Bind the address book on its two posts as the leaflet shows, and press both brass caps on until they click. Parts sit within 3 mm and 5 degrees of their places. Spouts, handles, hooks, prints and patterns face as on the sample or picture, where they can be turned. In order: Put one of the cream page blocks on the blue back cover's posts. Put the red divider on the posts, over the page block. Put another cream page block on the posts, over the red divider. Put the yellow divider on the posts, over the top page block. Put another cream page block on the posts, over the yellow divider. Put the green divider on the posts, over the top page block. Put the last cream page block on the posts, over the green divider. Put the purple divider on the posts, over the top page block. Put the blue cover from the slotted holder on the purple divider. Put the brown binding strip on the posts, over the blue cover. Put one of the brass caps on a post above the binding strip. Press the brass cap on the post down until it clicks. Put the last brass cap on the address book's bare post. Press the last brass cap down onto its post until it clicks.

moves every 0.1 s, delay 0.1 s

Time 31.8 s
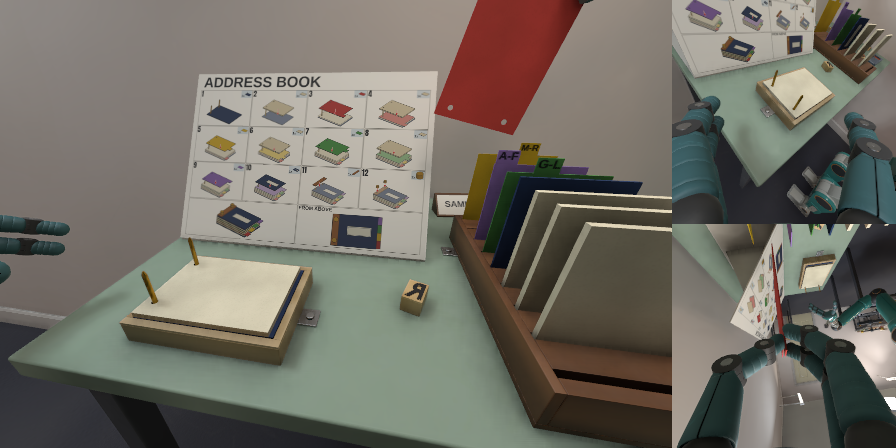C527 R564474339417556506485488402000t500494644i512506646m488506646e607478269 L429534300579544542557472423126t500575645i512426647m488426647e395540209 E506527

R475481507497508512500
R474489504496509512500
R473498499495509511500
R473504493493508510500e505528490
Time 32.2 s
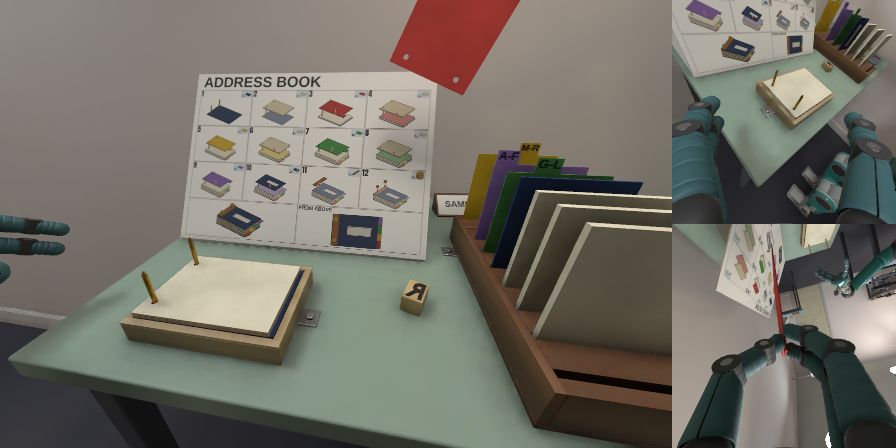C527 R553466341410541514476479405000t500494644i512506646m488506646e605481271 L429534300579544542557472423126t500575645i512426647m488426647e395540209 E506527

R472509489492508510500
R471512485491508509500t500528482i500475486m500476486
R470514481490507508500
R470518480489507508500
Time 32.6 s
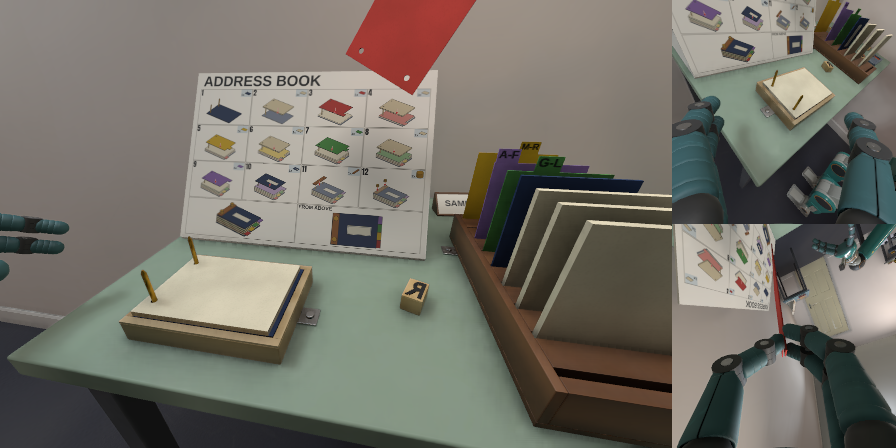C527 R540469336407531521468464412000t500494644i512506646m488506646e606494266 L429533300579544542557472423126t500575645i512426647m488426647e395540209 E506527

R470520479488506507500
R470522479488506506500
R471523480488506506500
R471526480487505506500
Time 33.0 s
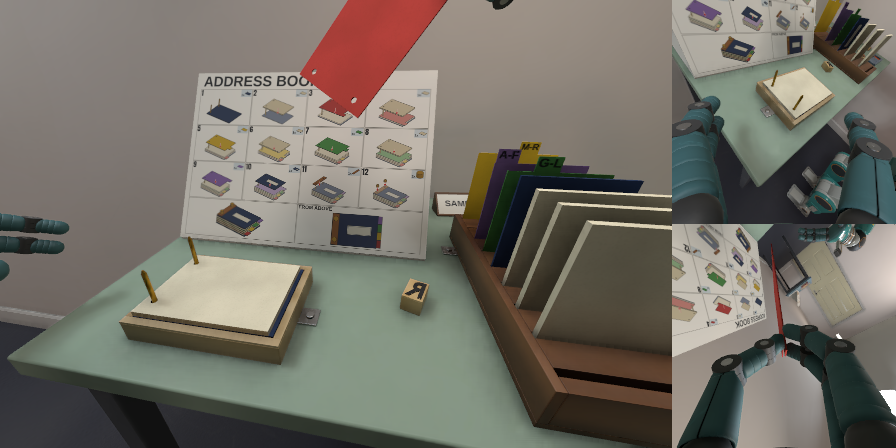C527 R527478327407526525465446424000t500494644i512506646m488506646e607506259 L429533300579544542557472423126t500575645i512426647m488426647e395540209 E506527

R471526480487504505500
R471527480487504505500
R471527479487505506500
R472527478488505507500
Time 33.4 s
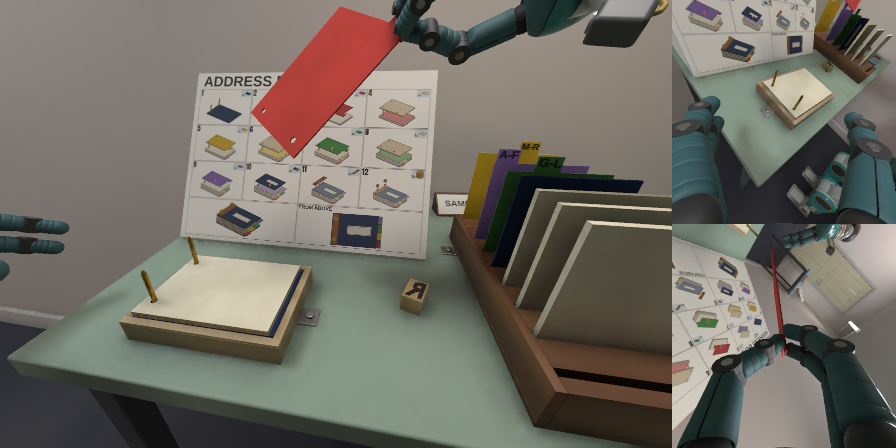C527 R516487319407523527465432436000t500494644i512506646m488506646e605516252 L429533300579544542557472423126t500575645i512426647m488426647e395540209 E506527

R473526477488506508500
R473527477489507509500
R474526478490508509500
R476524479491510509500
